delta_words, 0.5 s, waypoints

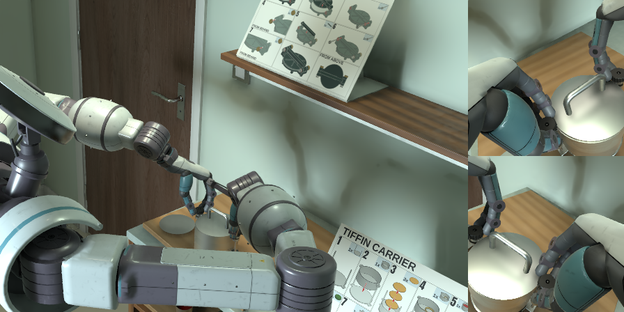R 78 1084 1609, -22 97 12, 47 0 88, 17, tips 19 40 152, 34 76 155, 9 79 154. L -36 1083 1716, 13 97 -22, -85 0 -53, 18, tips 26 -40 153, 33 -81 154, 9 -77 153. Base. Camera 2075, 3 47 88, 100 -7 0

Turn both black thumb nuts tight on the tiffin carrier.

R up 1 tipaway 0 close 15t504514496i498490497m500496498 L left 1 near 3 ccw 30 open 2t496498499i500500500m501498500 B500500500
